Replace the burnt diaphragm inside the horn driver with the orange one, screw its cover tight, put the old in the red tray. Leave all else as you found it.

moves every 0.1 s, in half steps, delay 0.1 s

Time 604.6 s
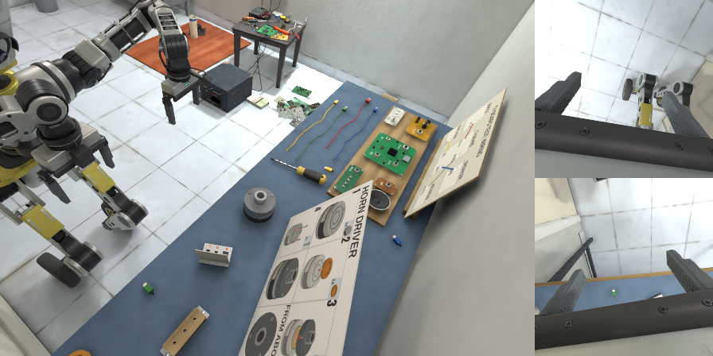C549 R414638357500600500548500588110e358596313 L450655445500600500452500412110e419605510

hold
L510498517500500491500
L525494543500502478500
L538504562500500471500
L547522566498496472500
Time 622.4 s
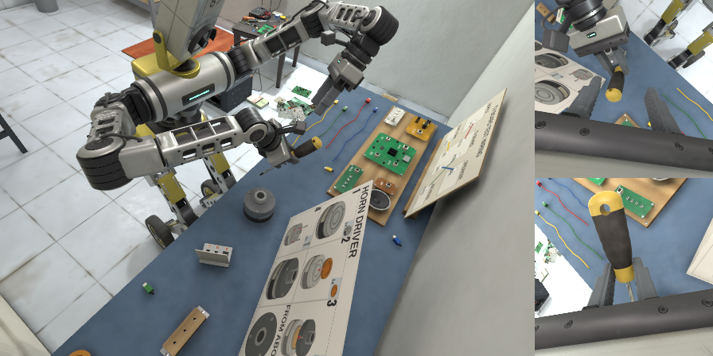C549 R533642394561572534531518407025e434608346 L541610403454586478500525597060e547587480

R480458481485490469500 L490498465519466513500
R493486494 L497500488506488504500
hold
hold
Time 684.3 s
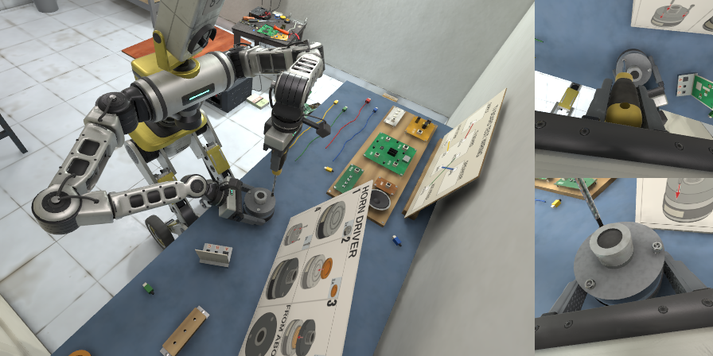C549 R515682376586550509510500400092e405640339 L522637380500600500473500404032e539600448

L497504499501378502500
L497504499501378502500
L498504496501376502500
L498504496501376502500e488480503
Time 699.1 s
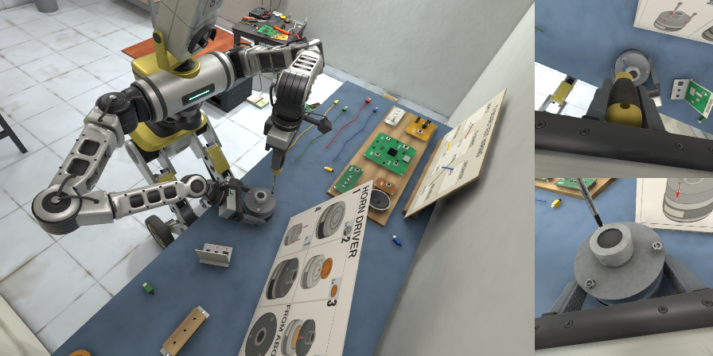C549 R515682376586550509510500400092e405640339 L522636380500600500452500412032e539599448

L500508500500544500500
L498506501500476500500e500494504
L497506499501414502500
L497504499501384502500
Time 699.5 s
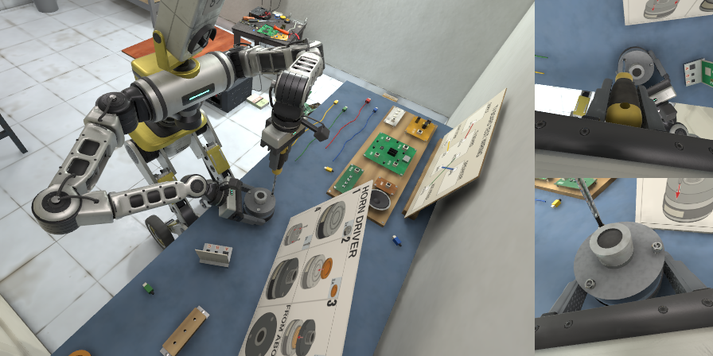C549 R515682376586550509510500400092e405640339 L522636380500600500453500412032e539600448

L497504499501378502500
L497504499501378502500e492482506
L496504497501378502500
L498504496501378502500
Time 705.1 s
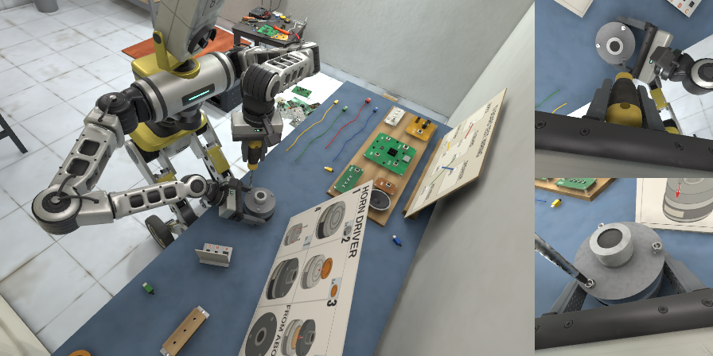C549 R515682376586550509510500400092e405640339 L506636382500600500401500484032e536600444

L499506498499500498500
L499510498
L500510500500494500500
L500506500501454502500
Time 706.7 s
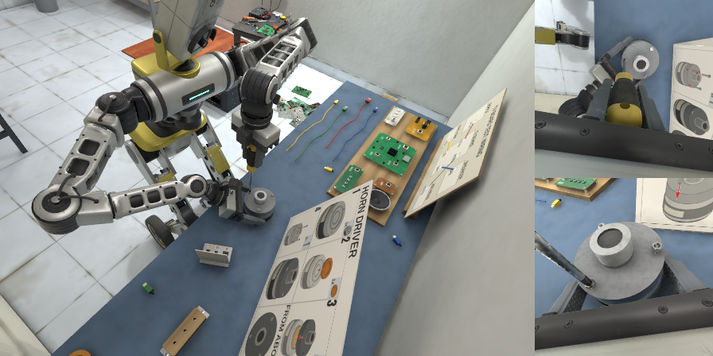C549 R515682376586550509510500400092e405640339 L505637381500600500586500449032e529587449

L500502500500388500500e480476509
L500502500500386500500
L500502500500386500500
L499502498500386500500e472478507
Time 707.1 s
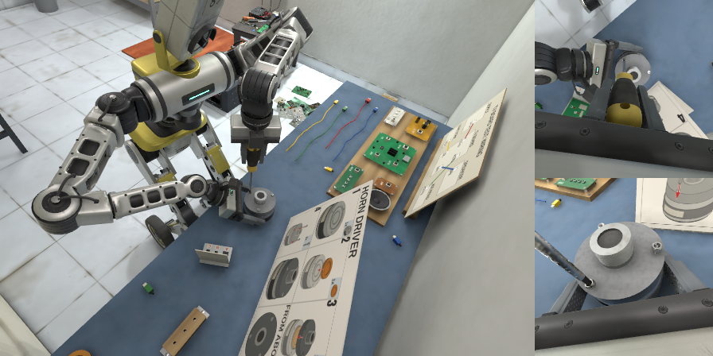C549 R515682376586550509510500400092e405640339 L505637381500600500598500521032e526584450

L500502500500388500500
L500502500500388500500
L500502500501386502500e468478506
L500502500501386502500
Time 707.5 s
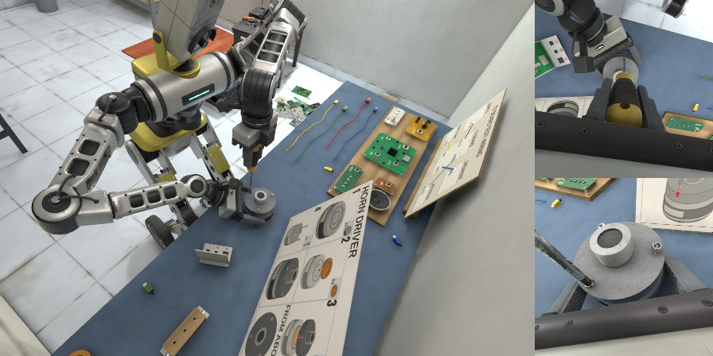C549 R515682376586550509510500400092e405640339 L506637381500600500540500592032e518578452

L499502498500388500500e475486503
L500502500500388500500e491496500
L500502500501386502500e496498500
L500502500499386503500e498500501
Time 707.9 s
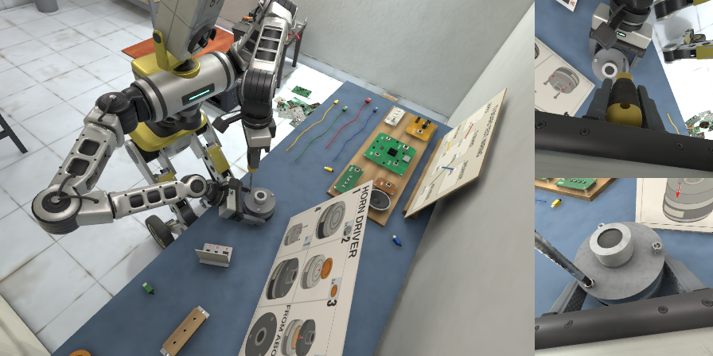C549 R515682376586550509510500400092e405640339 L506637381501600500458500591032e514576453

L500502500500394500500
L500502500500434500500
hold
hold
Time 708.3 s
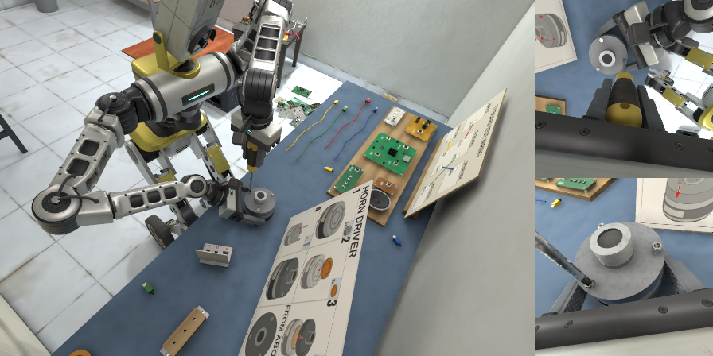C549 R515682376586550509510500400092e405640339 L506637382501600500419501559032e512575453

L499502498501500502500
hold
hold
R502502499500500500506 L500498500498486501500
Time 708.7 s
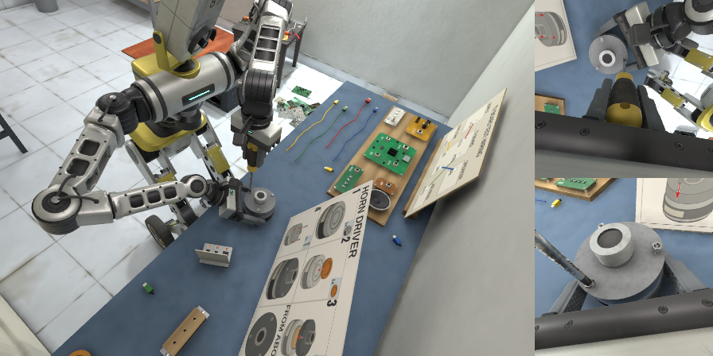C549 R515682376586550509510500400092e405640339 L506637381501600501419500558032e512575453

L500494500498480501500
L500494500498528501500
L499494498500588500500
L502498499500616500500
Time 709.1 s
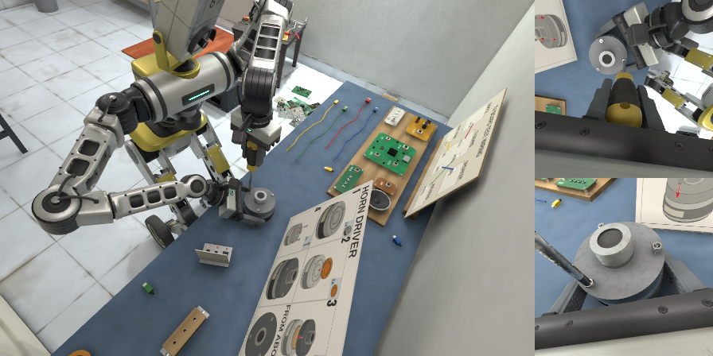C549 R515682376586550509510500400092e405640339 L505636381500600500426501567032e512575453

L502500499500620500500
L500500500500620500500
L499500498500620500500
L499500498500620500500
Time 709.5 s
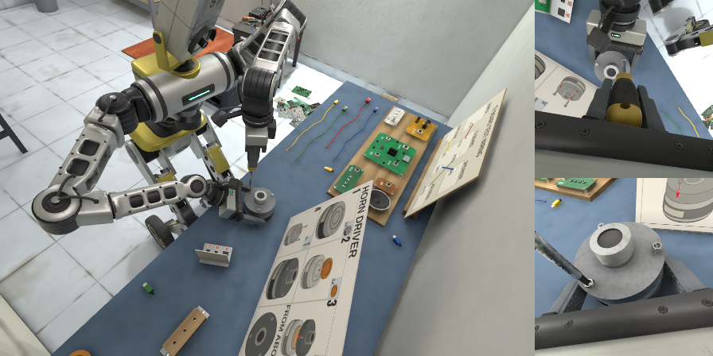C549 R515682376586550509510500400092e405640339 L505636381500600500517500598032e522581451

L500500500500620500500
L500500500500620500500e523520493
L500500500500620500500
L500500500500620500500
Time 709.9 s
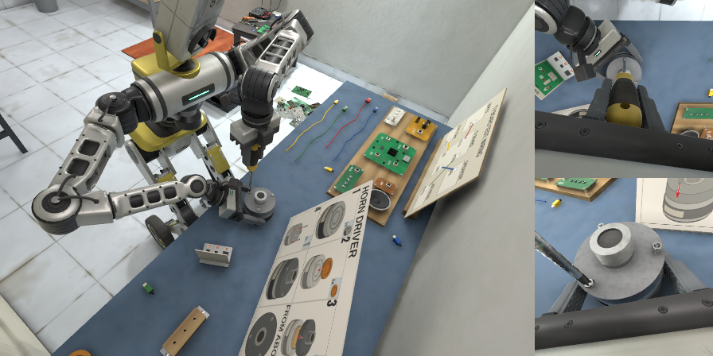C549 R515682376586550509510500400092e405640339 L505636381500600500582500557032e526585450

L500500500500620500500
L500500500500620500500
L500500500500620500500e513520494
L500500500500620500500
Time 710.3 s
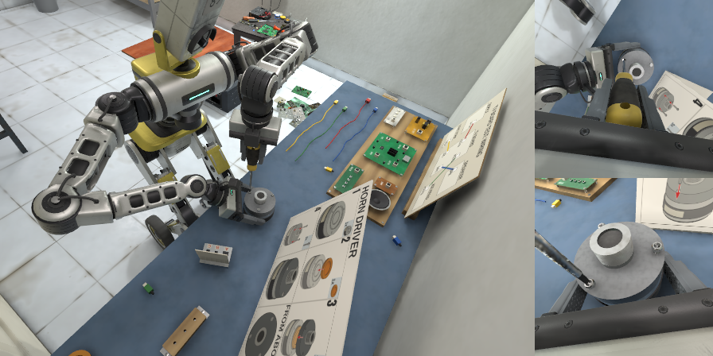C549 R515682376586550509510500400092e405640339 L505636381500600500592500461032e531591448

L500500500500620500500
L500502500501620502500
L501500502500620500500
L501500502500620500500e508516494
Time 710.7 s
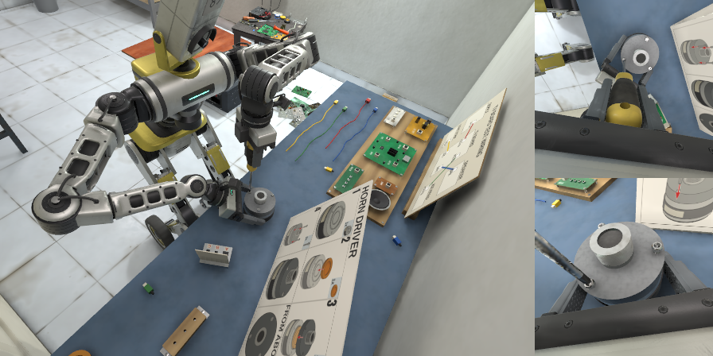C549 R515682376586550509510500400092e405640339 L505636381500600500528500404032e534596446

L500500500500620500500
L500500500500620500500
L500502500500616500500
L500506500500586500500
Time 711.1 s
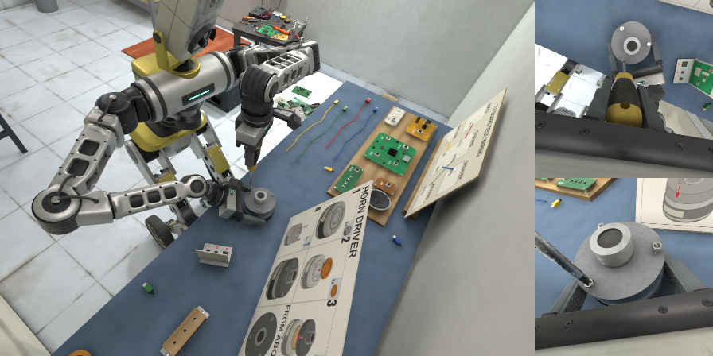C549 R515682376586550509510500400092e405640339 L505636382500600500443500418032e536600444

L500508500500544500500e500494504
L500506500500476500500e493474512
L499504498500414500500
L499502498500384500500
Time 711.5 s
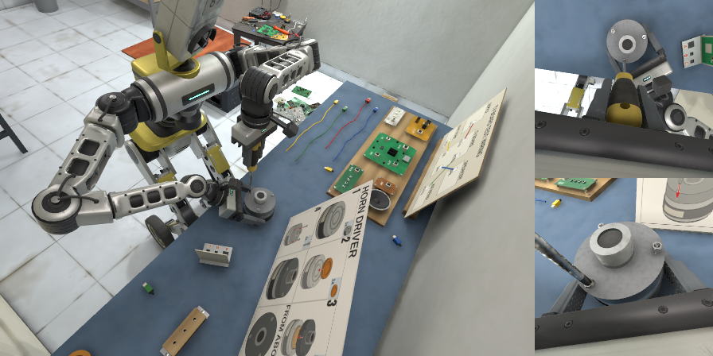C549 R515682376586550509510500400092e405640339 L505637382501600500443500418032e535599445

L499502498500380500500
L500502500498380501500e492476511
L499502498500380500500
L499502498500380500500
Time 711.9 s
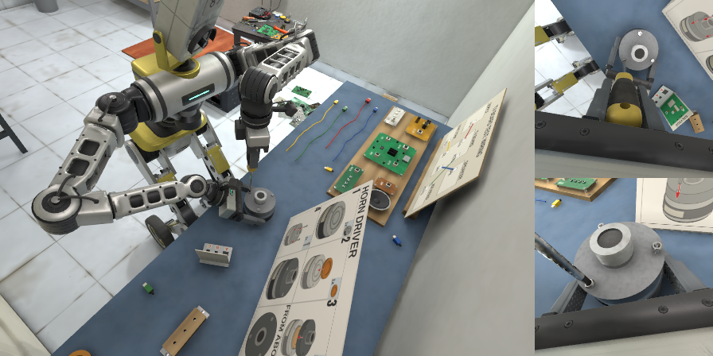C549 R515682376586550509510500400092e405640339 L505637382501600500529500404032e533594447

L499502498500380500500e485474509
L502502499498378501500
L502502499500378500500
L501502497500380500500
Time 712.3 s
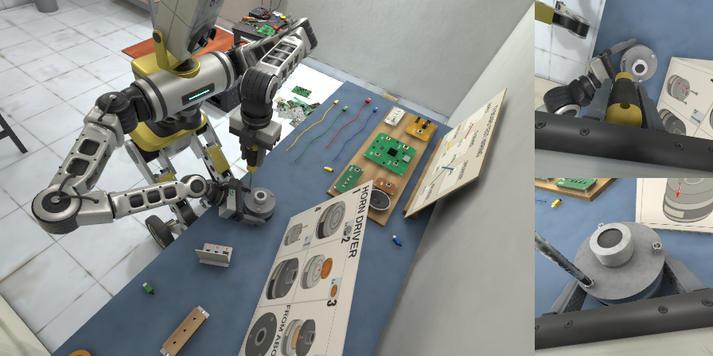C549 R515682376586550509510500400092e405640339 L505637381500600500597500474032e529587449

L499502498500380500500
L500502500500380500500
L500502500500380500500
L500502500500380500500
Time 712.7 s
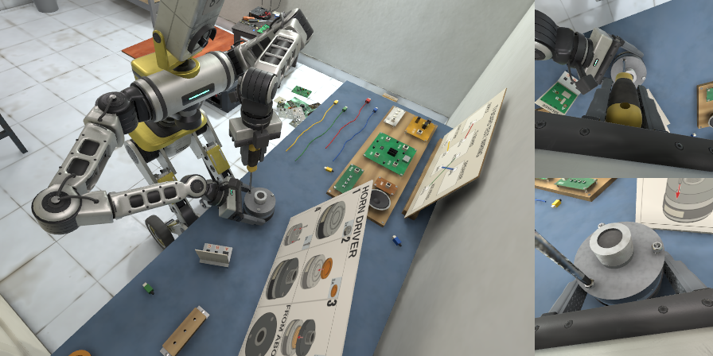C549 R515682376586550509510500400092e405640339 L505637381501600500581500559032e525583451

L500502500500380500500
L500502500501380502500
L500502500501380502500e466478507
L500502500501380502500
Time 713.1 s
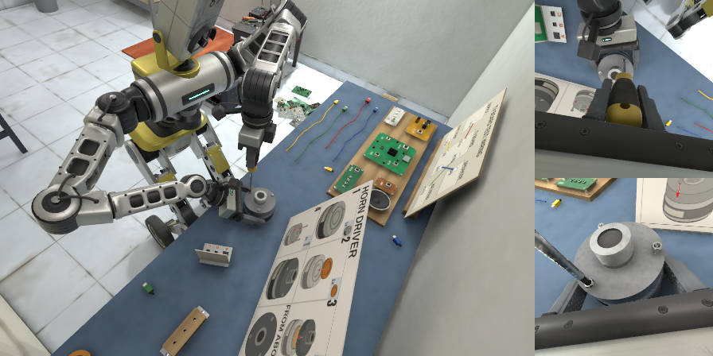C549 R515682376586550509510500400092e405640339 L506637381500600500515500599032e521579452

L500502500500380500500
L500502500500380500500
L500502500500386500500
L500498500501414502500
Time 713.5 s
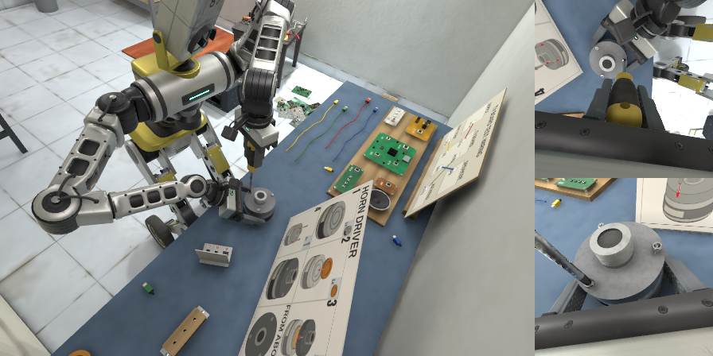C549 R515682376586550509510500400092e405640339 L506637381501600500433501574032e513575453

L499494498501456502500
L499494498500526500500
L500496500500586500500
L503498501500614500500
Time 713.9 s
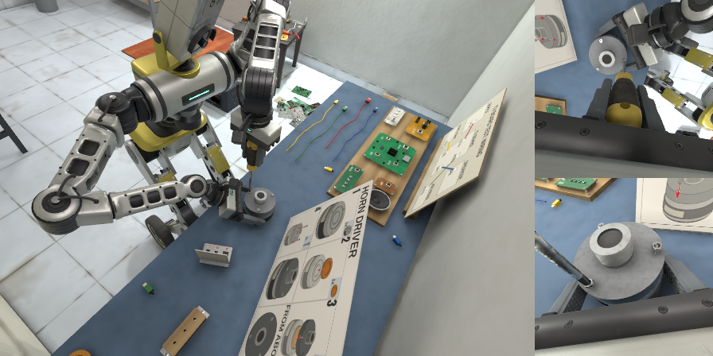C549 R515682376586550509510500400092e405640339 L505636381500600500434500575032e512575453

L502498499500620500500
L499500498500620500500
L499500498500620500500
L502500499500620500500
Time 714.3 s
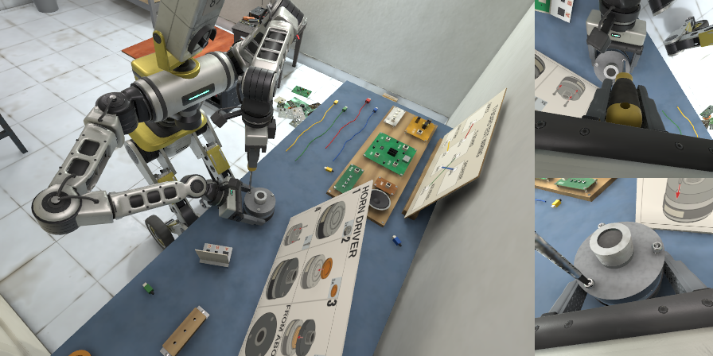C549 R515682376586550509510500400092e405640339 L505636381500600500517500599032e521580452

L500500500498620501500e528520493
L500500500498620501500
L500500500500620500500
L500500500500620500500
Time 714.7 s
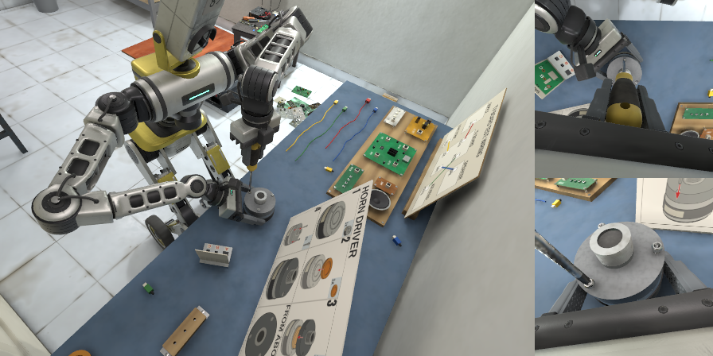C549 R515682376586550509510500400092e405640339 L505636381500600500588500548032e527585450

L500500500500620500500
L498500501500620500500e514520491
L500500500500620500500
L500500500500620500500
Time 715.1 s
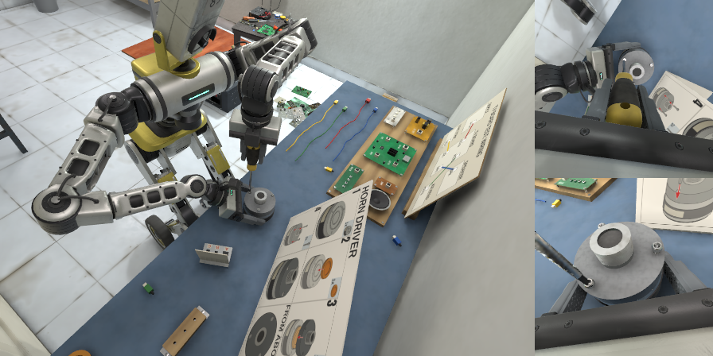C549 R515682376586550509510500400092e405640339 L505636381500600500592500462032e531590448

L500502500500620500500
L500500500500620500500
L501500502500622500500e510518493
L500500500500620500500
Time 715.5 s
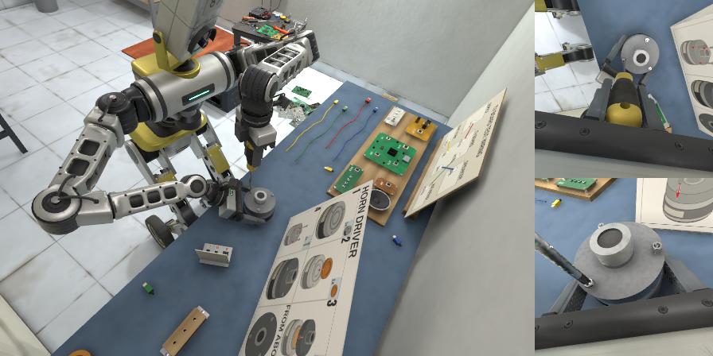C549 R515682376586550509510500400092e405640339 L505636381500600500528500404032e534595446

L500500500500620500500
L500500500500620500500
L503500501500612500500
L502500499500572500500
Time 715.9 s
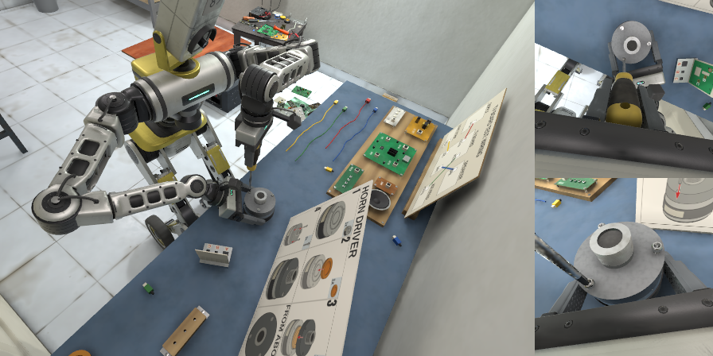C549 R515682376586550509510500400092e405640339 L505636382500600500444500417032e536600444

hold
L498500501500504500500
hold
hold
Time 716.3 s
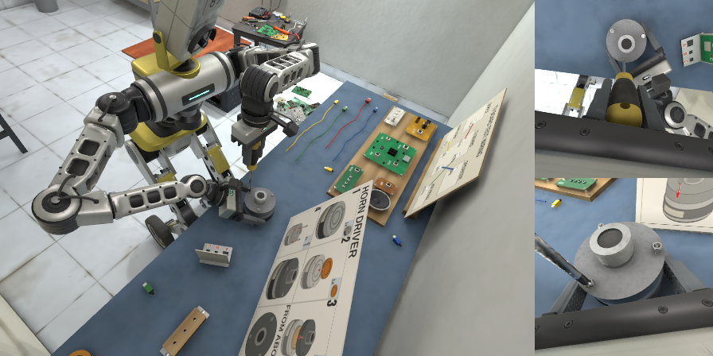C549 R515682376586550509510500400092e405640339 L505636382500600500435500424032e536600444

L502490499500472500500
L502484499500444500500e489478505
L499486498500424500500e488476508
L499494498500412500500e492482506
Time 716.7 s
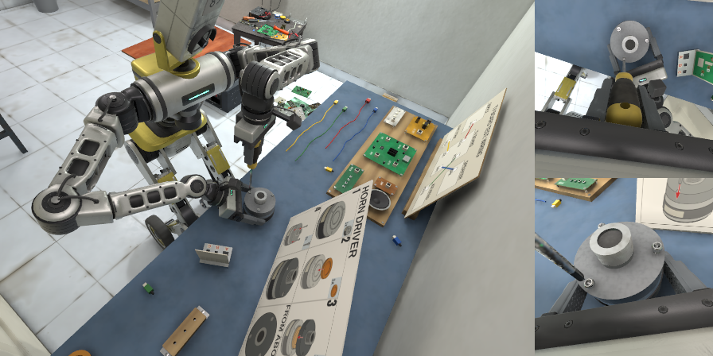C549 R515682376586550509510500400092e405640339 L505634381500600500465500406032e534597445

L500500500500406500500
L500500500500412500500
L500500500500444500500
hold
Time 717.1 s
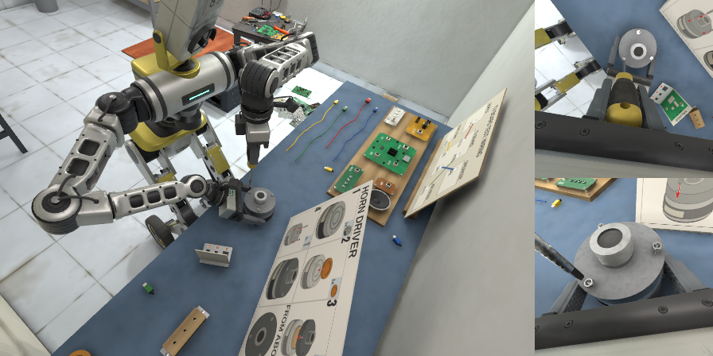C549 R515682376586550509510500400092e405640339 L505634381500600500520500402032e533595446

hold
hold
L499500498500546500500
L499502498498592501500e506514495
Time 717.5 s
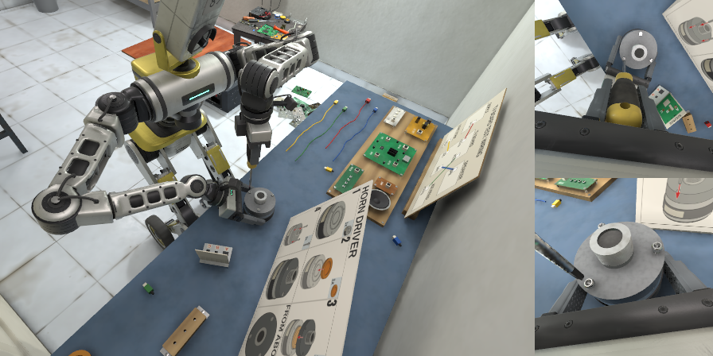C549 R515682376586550509510500400092e405640339 L505634381501600500520500402032e533594446

L500504500499610503500
L501502502500610500500
L503500501500610500500e504512494
L501500502500610500500e500498500
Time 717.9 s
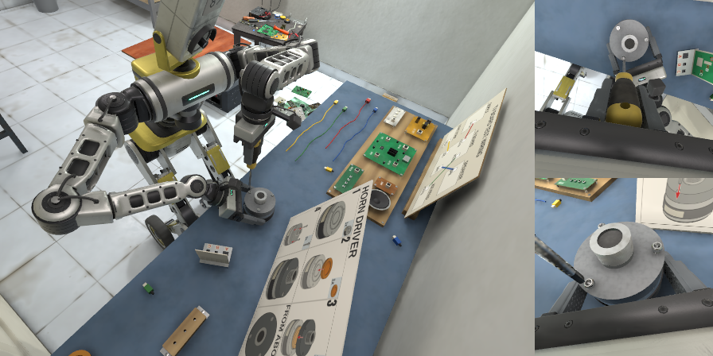C549 R515682376586550509510500400092e405640339 L505634382500600500435500424032e535599445

L501500502500610500500
L502500499499604498500
L502500499500566500500
hold
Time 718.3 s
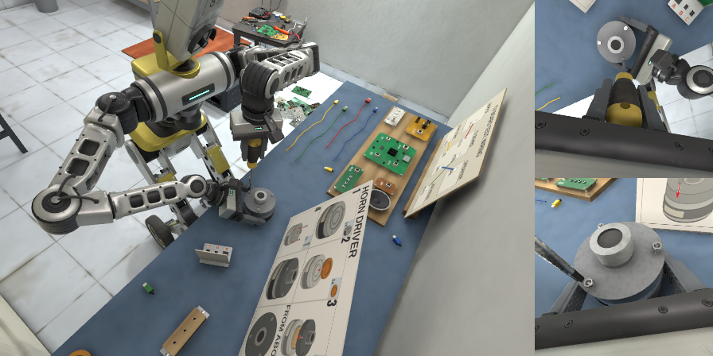C549 R515682376586550509510500400092e405640339 L505634382500600500402500483032e536600444

hold
hold
L500504500499500498500
L499508498
L501508497
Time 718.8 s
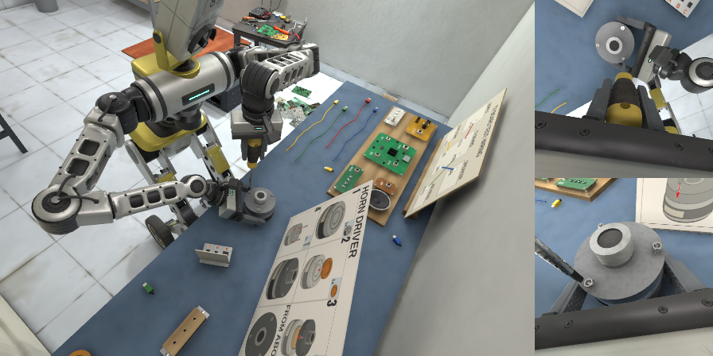C549 R515682376586550509510500400092e405640339 L505635382500600500401500484032e536601444

L500508500
L500508500
L500510500500494500500
L500506500500454500500e498490505
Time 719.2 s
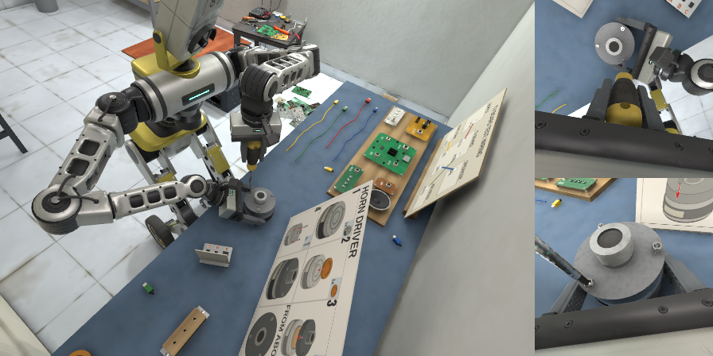C549 R515682376586550509510500400092e405640339 L505636382500600500401500483032e536601444

L498504501501412502500
L499502498501390502500
L497504499501386502500
L497504499499386503500e494478510
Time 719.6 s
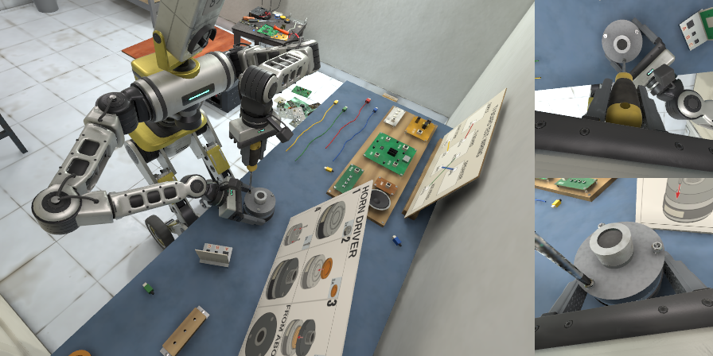C549 R515682376586550509510500400092e405640339 L505637382501600500431501427032e535598445

L497500499499388503500
L499502498499388503500
L498500496499386503500
L498500496499386503500
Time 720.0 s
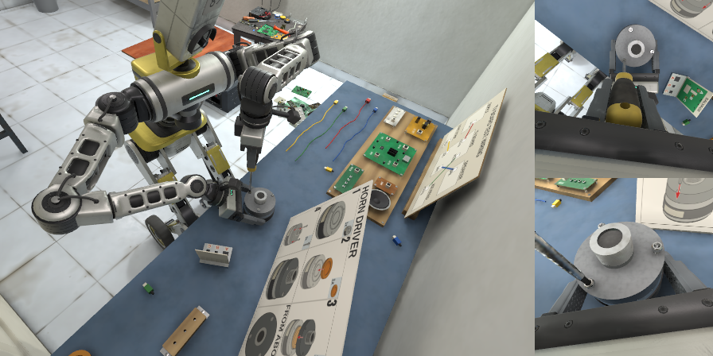C549 R515682376586550509510500400092e405640339 L505637382501600500508500400032e533593447

L498502496498386501500e485476509
L499502498498388501500
L499502498498388501500
L501502497498386501500
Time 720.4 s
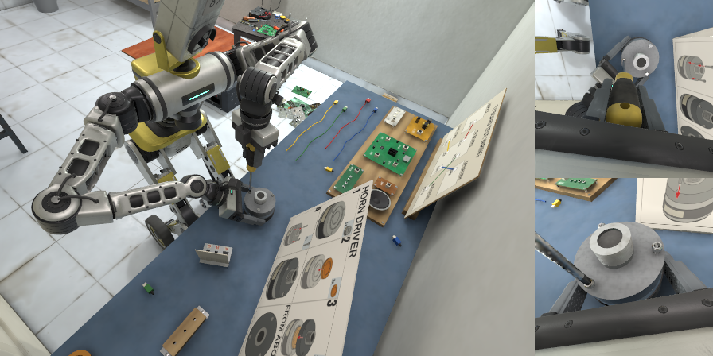C549 R515682376586550509510500400092e405640339 L505637381501600500573500432032e530589448

L501502497498386501500e480474509
L501502497498386501500
L501502497498386501500
L502502499498388501500
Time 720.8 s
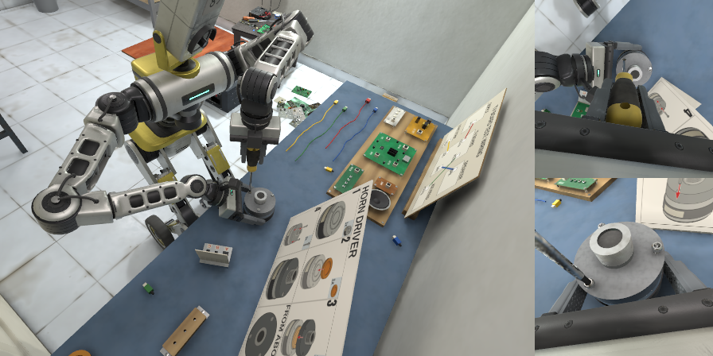C549 R515682376586550509510500401092e405640339 L505637381501600500598499521032e525583450

L502502499498388501500e474476510
L500502500500386500500
L499502498500386500500
L500502500500388500500
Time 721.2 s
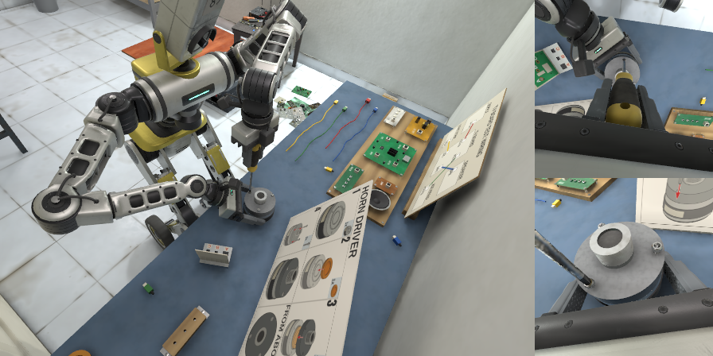C549 R515682376586550509510500401092e405640339 L505637381501600500549500587032e519579452

L500502500498388501500
L500502500499386503500e480486505
L500502500501386502500e490494502
L498502501501386502500e490494502
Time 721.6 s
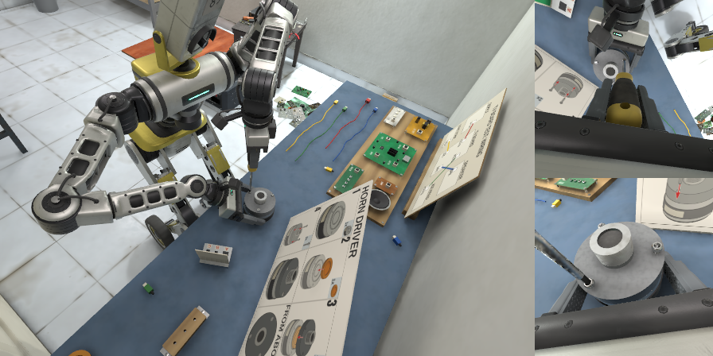C549 R515682376586550509510500401092e405640339 L506637381501600500468500595032e514576453

L498502501498394501500
L498502501500434500500
L499502498501476502500
hold
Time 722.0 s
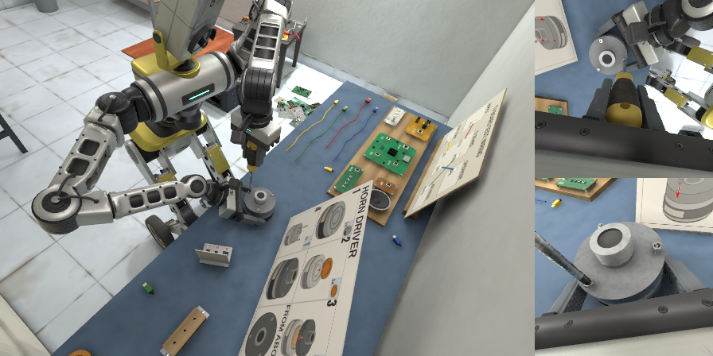C549 R515682376586550509510500401092e405640339 L505637382501600500419501559032e511574453

hold
L500496500499486503500
L500492500499482503500
L497492499500530500500
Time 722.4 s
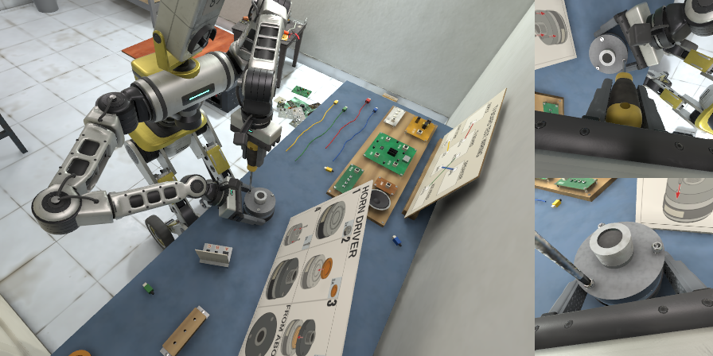C549 R515682376586550509510500401092e405640339 L506637382501600500416500554032e511574453

L499496498500588500500
L504500498500616500500
L504500498500620500500
L502500499500620500500
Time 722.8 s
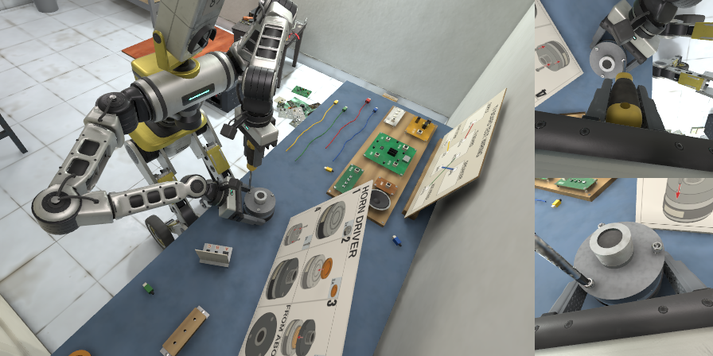C549 R515682376586550509510500401092e405640339 L505636381500600500462500593032e518578452

L500500500500620500500
L499500498500620500500
L499500498500618500500e523520493
L499500498498618501500
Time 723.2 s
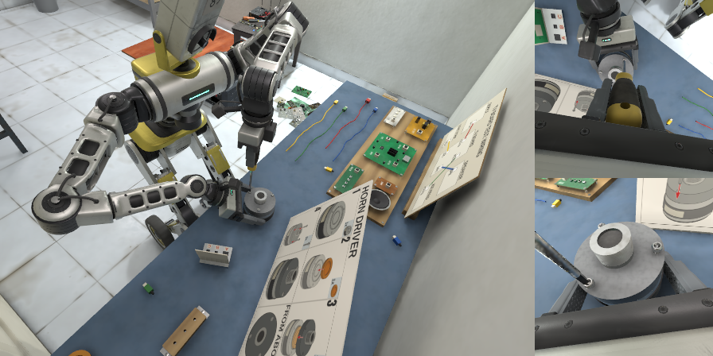C549 R515682376586550509510500401092e405640339 L505636381500600500539500592032e523582451

L500500500498620501500
L500500500500620500500
L500500500500620500500e515522491
L498500501500620500500
